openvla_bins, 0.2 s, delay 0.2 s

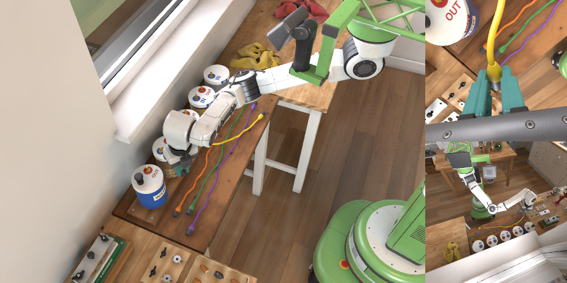R -98 89 1202, -3 58 82, 86 -40 32, 18. Base. Camera 2041, -5 -62 -78

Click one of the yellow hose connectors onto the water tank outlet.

116 124 134 157 100 126 1 128 128 128
